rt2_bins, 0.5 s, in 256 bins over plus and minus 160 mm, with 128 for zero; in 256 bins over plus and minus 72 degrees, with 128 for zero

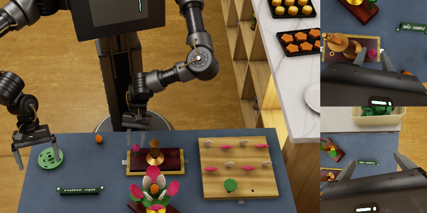R 568 -380 260, 50 0 -87, 0 -100 0, 110. L 466 -40 87, 52 -23 -82, -40 -92 0, 42. Base. Camera 1326 -138 1382, -61 14 -78, 25 97 -2

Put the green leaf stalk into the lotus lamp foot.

0 128 128 128 128 128 128 0 137 153 203 129 129 129 93 128 128 128
